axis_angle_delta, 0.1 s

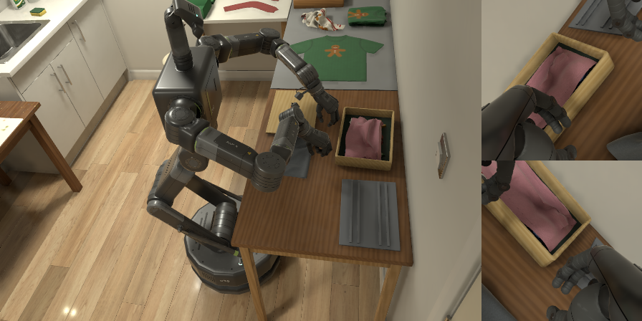R 456 -37 96, -5 -1 -100, 99 10 -5, 23, tips 15 28 124, 24 65 125, 6 65 125, -10 40 66, -22 39 59. L 490 148 94, -5 4 -100, -89 45 6, 22, tips 15 -28 124, 23 -66 125, 6 -66 125, -10 -40 66, -21 -39 60. Base. Camera 454 -1147 1232, -19 67 -72, 98 13 -14

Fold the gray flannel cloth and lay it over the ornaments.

right position: -4.5 -1.6 -0.8; rotation: -0.06 0.99 0.15 3.5; gripper: 2.3; thumb: -0.1 0.0 0.1; index: 0.0 0.1 0.0; middle: 0.0 0.0 0.0; ring: 0.0 0.0 -0.1; little: 0.1 0.0 -0.1
left position: -4.3 -2.1 -0.7; rotation: 0.25 0.82 -0.51 3.9; gripper: 2.2; thumb: 0.0 0.1 0.0; index: 0.0 0.0 0.0; middle: 0.0 0.0 0.0; ring: 0.0 0.0 0.0; little: 0.0 0.0 -0.1
base: 0.0 0.0 0.0
